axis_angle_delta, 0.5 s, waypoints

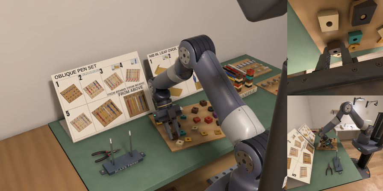R 482 -68 28, -53 9 -85, -18 -98 1, 25. Base. Camera -283 668 876, 68 -52 -52, -63 -78 -4

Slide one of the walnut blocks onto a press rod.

position: 2.8 12.7 13.6; rotation: 0.14 0.07 0.99 1.0; gripper: 0.0
base: 0.0 0.0 0.0
